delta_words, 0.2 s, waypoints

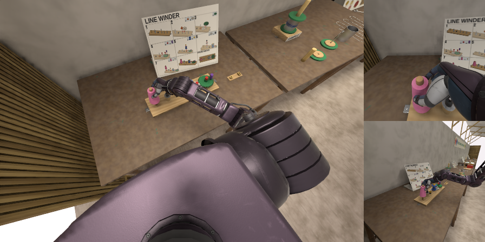R -142 507 381, -66 74 -14, -21 0 98, 23, tips 13 14 104, 13 62 105, 6 38 53, -8 36 47, -18 35 42. Base. Head -30 66. Camera 632, 0 91 41, 100 0 0

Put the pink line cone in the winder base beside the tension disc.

R down 6 close 15t501519496i502481495m500500500r500500500l500500500 B500500500
